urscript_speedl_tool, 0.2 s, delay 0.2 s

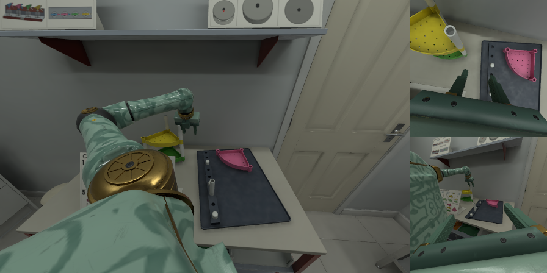R 346 257 -111, -40 7 91, 90 -17 41, 110. L -79 351 612, 3 93 38, 100 1 -10, 47. Base. Head 66 32. Camera 640, 0 53 85, 100 0 0

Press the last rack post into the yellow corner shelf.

speedl(in_tool([0.000, 0.000, 0.000, 0.00, 0.00, 0.00]), a=5) # right
rq_move(0) # right
speedl(in_tool([-0.169, 0.142, 0.043, -0.13, 0.05, 0.27]), a=5) # left
rq_move(145) # left
set_base([0.000, 0.000, 0.00])
set_head([0.00, 0.00])
